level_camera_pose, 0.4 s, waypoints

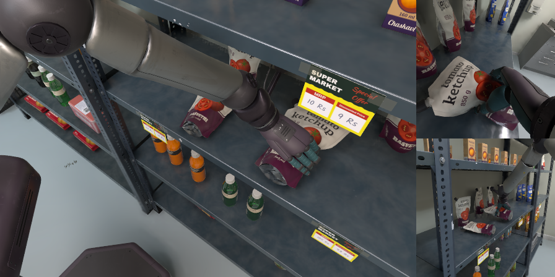R 182 605 425, 27 92 30, 73 1 -69, 68, tips 14 4 127, 20 87 126, 4 88 125, -12 93 121, -28 106 101. Camera 1583, -4 80 60, 100 5 0
R545651356527592530573501431068t500500500i500500500m500500500r500500500l500500500

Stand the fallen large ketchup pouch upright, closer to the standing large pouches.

R549643359551575542561503421049t502521500i500485499m500492499r500496500
